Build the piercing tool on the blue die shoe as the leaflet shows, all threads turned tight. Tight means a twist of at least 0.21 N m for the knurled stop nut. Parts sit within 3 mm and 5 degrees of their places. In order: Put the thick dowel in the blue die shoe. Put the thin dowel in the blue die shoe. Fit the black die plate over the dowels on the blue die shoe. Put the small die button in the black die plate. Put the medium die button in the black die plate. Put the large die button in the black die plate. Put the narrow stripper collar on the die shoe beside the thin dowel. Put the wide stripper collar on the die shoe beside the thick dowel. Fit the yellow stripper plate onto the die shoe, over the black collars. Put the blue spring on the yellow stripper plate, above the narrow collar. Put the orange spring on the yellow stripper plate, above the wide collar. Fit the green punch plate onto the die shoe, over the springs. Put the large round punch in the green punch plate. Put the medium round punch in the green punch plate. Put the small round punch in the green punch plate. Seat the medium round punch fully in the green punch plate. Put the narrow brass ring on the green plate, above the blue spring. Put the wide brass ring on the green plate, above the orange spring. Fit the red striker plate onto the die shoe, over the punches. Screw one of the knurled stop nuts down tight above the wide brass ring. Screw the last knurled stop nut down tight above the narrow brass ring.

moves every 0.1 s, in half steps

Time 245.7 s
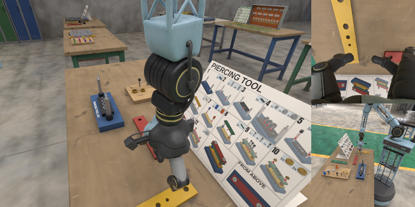C532 R507599327499600501460499591048t500462661i530619662m500533660r470625657e487416320

R538518451500480500500t500501496e514524449
R530522464500486500500
R521524471500490500500t500500499
R514526482
R505526491
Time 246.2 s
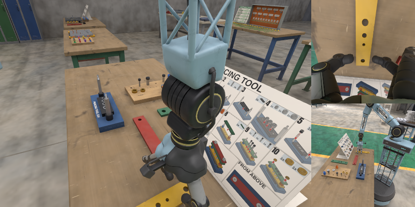C532 R513606319499600501450498587048t500463658i530619662m500534660r470625657e491423309

R502518499500500497500
R500512500
hold
hold
hold
hold
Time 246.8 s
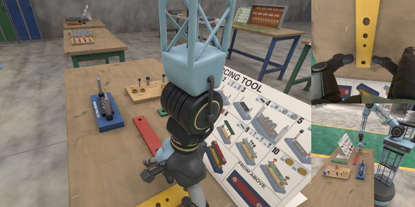C532 R514608318500600501450499587048t500463657i530619662m500534660r470625657e493425310

hold
R497510502
R494520505
R495520506
R498514504
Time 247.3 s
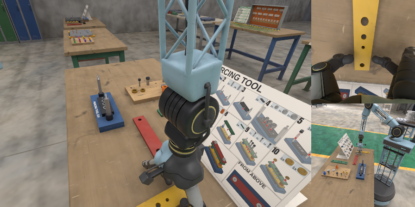C532 R513611319500600501450499587048t500463657i530619662m500534660r470625657e495428312

R499508498
R499502498
hold
hold
Rt500501500m500498500
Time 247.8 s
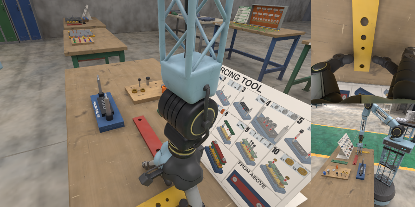C532 R513612319500600501450499587048t500463657i530619662m500534660r470625657e495429313

Rt500505500m500495500
hold
Rm500495500
Rt500502500m500495500
Rt500504499i500505495m500495498r500499501
Rt500510497i500502498m500487494r500496504
Rt500515494i500498501m500480490r500492507
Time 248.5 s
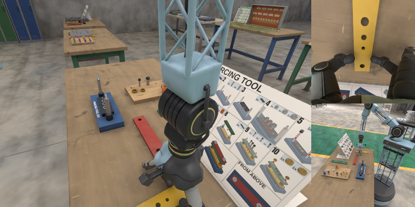C532 R513612319500600501450499587041t500466658i530618662m500530661r470624657e495429313

Rt500516494i500495504m500477489r500491507
Rt500516493i500495504r500492507
Ri500496502m500476488r500492506
Ri500497502r500492505
Rr500492505
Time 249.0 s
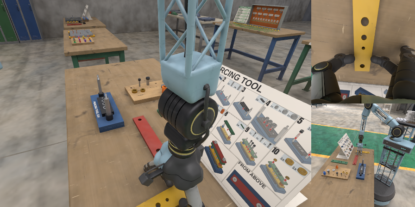C532 R513612319500600501450499587041t500466658i530609669m500530661r470612668e495429313

Ri500494504r500492505
R496502498501496502500i500495503r500492505
R492502499501492502500
R485502497500488500500
R480502497500482500500i500498501
